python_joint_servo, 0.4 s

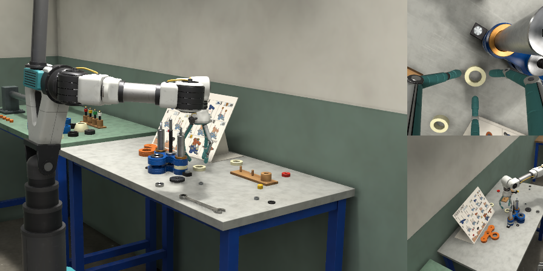R joints 91 44 -90 108 86 -88 -27, 594 -177 47, 0 0 -100, -1 100 0, 65, tips 0 -39 200, 34 20 199, -34 19 199. Torso joints 286. Base. Camera -815 -2115 644, 58 79 -21, 81 -59 1
arm.servo_j([1.595, 0.776, -1.574, 1.888, 1.501, -1.537, -0.467])
arm.gripper.move(0.065)
arm.move_thumb(0.000, -0.039, 0.200)
arm.move_index(0.034, 0.020, 0.199)
arm.move_middle(-0.034, 0.019, 0.199)
torso.move(0.286)
base.move(0.000, 0.000, 0.000)

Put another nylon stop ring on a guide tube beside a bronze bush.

arm.servo_j([1.544, 0.774, -1.595, 1.878, 1.450, -1.495, -0.469])
arm.move_middle(-0.034, 0.020, 0.199)
